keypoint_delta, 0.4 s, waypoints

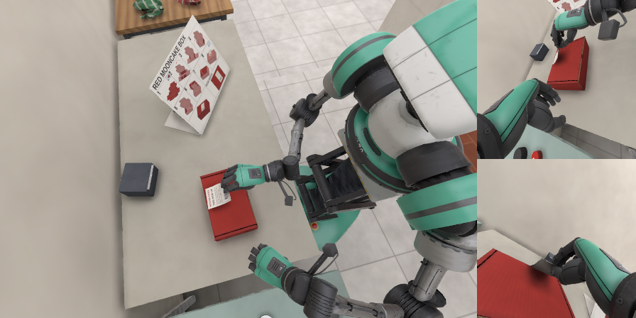R -60 713 206, -69 72 -12, -71 -70 -10, 0, tips 15 42 123, 21 53 124, 5 55 123, -13 51 121, -28 54 109. L 67 700 -7, -1 100 -1, 81 0 -59, 30, tips 15 -25 125, 21 -69 125, 4 -69 125, -12 -70 121, -27 -72 109. Base. Camera 1639, -3 91 41, 100 3 0

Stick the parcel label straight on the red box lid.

R526538507500500498500500498t501505498i500496498m499498500r501499500l500500500 L500499500496500503503500497t500500500i500500500m500501500r500500500l500500500 B500500500
